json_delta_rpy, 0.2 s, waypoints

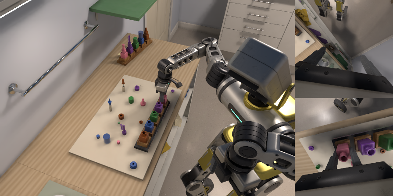R 209 -423 885, 0 0 -100, 67 74 0, 35. L 329 234 1204, 0 0 -100, 0 100 0, 110. Base. Camera 640 445 1837, -26 -66 -70, -94 35 1

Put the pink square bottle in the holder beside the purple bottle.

{"right": {"position": {"x": 0.0, "y": 0.0, "z": -5.0}, "grip": 0.22}, "base": {"forward": -0.3, "left": 0.0, "turn_left": 0.0}}
